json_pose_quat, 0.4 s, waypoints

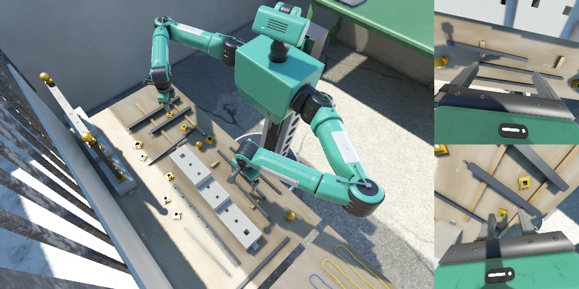R 445 -325 150, 0 0 -100, -71 -70 0, 45. L 446 222 151, 0 0 -100, 0 -100 0, 110. Base. Camera 805 517 1121, -34 -43 -84, -76 65 -3
{"right": {"position": [0.445, -0.325, 0.150], "rotation": [0.001, 0.923, -0.385, -0.002], "gripper": 0.045}, "left": {"position": [0.446, 0.222, 0.151], "rotation": [0.001, -1.000, -0.001, 0.000], "gripper": 0.110}, "base": [0.000, 0.000, 0.000]}

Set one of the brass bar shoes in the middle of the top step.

{"right": {"position": [0.422, -0.396, 0.055], "rotation": [0.000, 0.923, -0.385, -0.002]}, "left": {"position": [0.445, 0.221, 0.152], "rotation": [0.001, -1.000, -0.001, -0.001]}}
